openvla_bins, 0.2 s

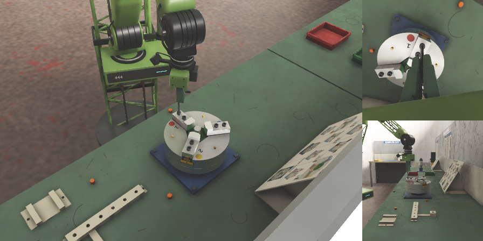R -2 -58 961, -3 69 72, 17 -71 69, 5. Base. Camera 838, 2 -70 -72

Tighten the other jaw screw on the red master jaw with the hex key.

127 128 128 127 172 173 0 128 128 128
